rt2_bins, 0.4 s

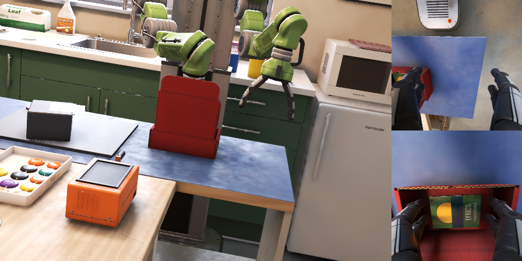R 485 54 37, -10 0 -99, 0 100 0, 117, tips 19 -67 146, 18 66 147, -18 67 146, -18 -67 147. L 400 271 130, 7 -9 -99, 2 100 -8, 126, tips 18 74 147, 18 -74 147, -18 -74 147, -18 74 146. Base. Camera 1787 180 452, -95 -7 -29, -12 98 14

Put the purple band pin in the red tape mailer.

0 127 128 145 128 117 128 18 128 128 128 128 128 128 128 128 128 128 128 128 128 128 128 128 128 128 0 128 128 128 128 128 128 128 128 128 128 128 128 128 128 128
